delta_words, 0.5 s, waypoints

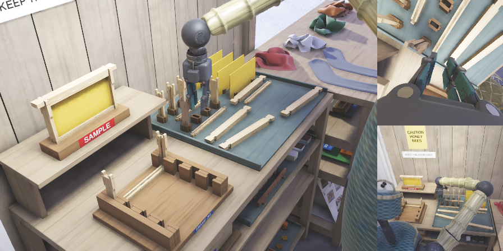R 1 609 1069, 0 100 0, 94 0 -34, 25. Base. Camera 1614, -3 55 84, 100 5 0

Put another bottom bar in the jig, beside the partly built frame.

R right 36 down 57 away 83 cw 15 B500500500
